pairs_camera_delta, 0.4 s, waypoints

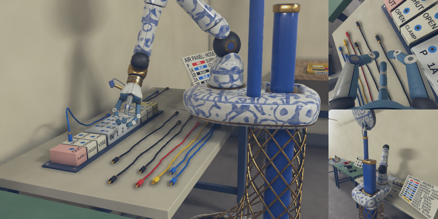R -146 44 1382, -21 92 -34, -13 32 94, 23, tips 0 -19 147, 17 10 147, -17 10 146. Base. Camera 530, -3 -96 -27

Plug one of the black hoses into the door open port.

position x=+5 y=+37 z=-36 rotation rx=-10.1 ry=+22.0 rz=-6.7 thumb thumb_x=+0 thumb_y=+1 thumb_z=+0 index index_x=-1 index_y=+0 index_z=+0 middle middle_x=+0 middle_y=+0 middle_z=+0 | base forward=+0 left=+0 turn_left=+0.0
